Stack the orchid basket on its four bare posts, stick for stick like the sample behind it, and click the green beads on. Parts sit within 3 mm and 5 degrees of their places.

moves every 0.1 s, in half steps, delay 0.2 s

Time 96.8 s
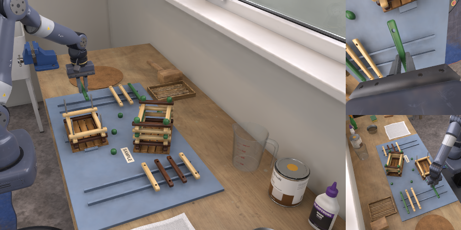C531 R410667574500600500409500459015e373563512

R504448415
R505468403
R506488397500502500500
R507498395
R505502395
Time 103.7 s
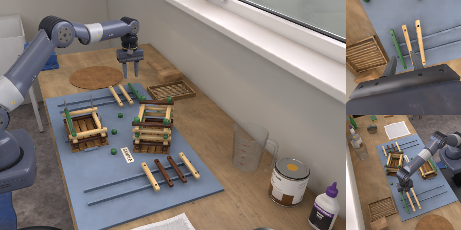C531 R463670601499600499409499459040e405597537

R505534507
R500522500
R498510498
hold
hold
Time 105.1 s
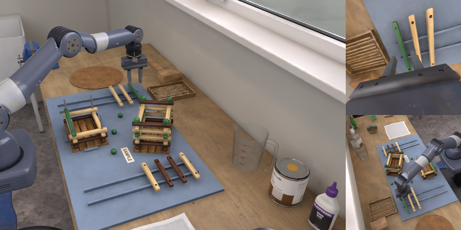C531 R464677603500600500409500459040e407603540

R499510496
R499524496
R499542494
R499554496500502500500
R499550496
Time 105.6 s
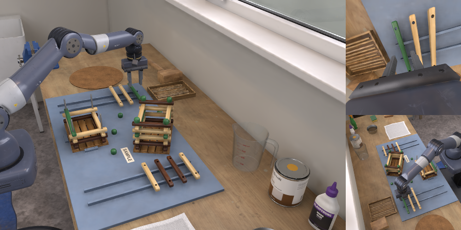C531 R464683603500600500409500459040e407604540

R498540498500500500487
R497526495
R497516497
hold
R498502498
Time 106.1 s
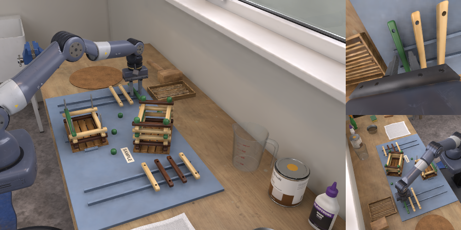C531 R464691603499600500409499459027e408608541

R499500496500500498473
hold
hold
hold
hold
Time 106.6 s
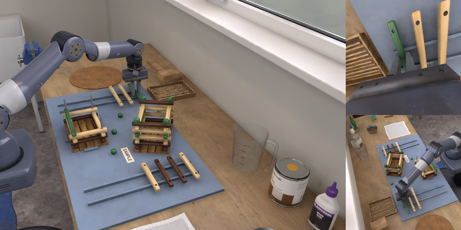C531 R464692603500600500409500459015e408608541

hold
R497486497
R497470495
R494444489
R491426477
R483418457
R477422438
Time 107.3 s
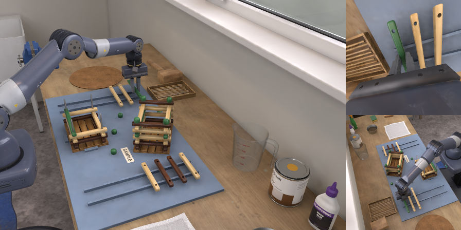C531 R464681601500600500409500459015e406601539

R472434422
R470446414500500502500
R469456409
R466462404
R466470404
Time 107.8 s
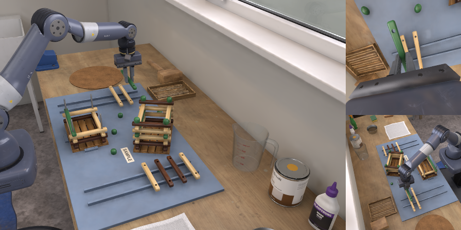C531 R456663581500600501409500459015e397578522

R466476404
R466480403
R464486400
R464490400
R464494404
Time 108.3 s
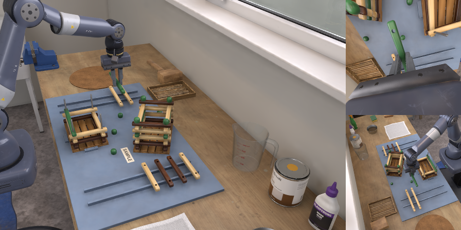C531 R448657557500600501409500459015e385563504

R467498409
R471502418
R474504431
R479504446
R487506464
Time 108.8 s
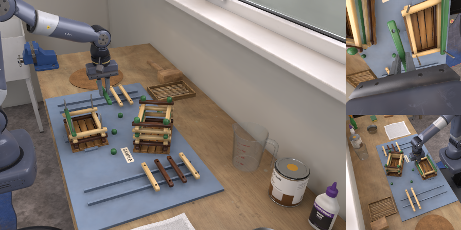C531 R439656532500600501409500459015e374557491

R493506478
R494504489
hold
hold
hold
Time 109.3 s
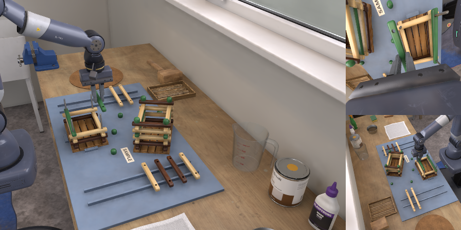C531 R437657527500600500409500459015e371556489

hold
hold
hold
R498500498
hold
R500500500
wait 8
R491502494
R485504493
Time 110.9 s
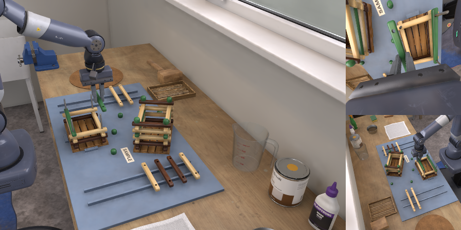C531 R437657527499600500409500459015e372556489

R483504492
R485506493
R491510494
R497514497
R498516498
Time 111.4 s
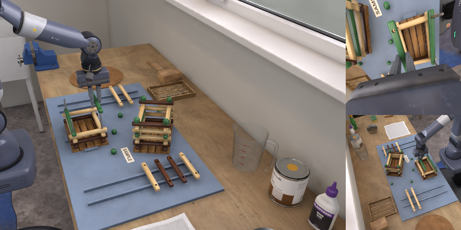C531 R434659525500600500409500459015e370556488

R498520498
R498528500
R498536500
R498546498
R498550498
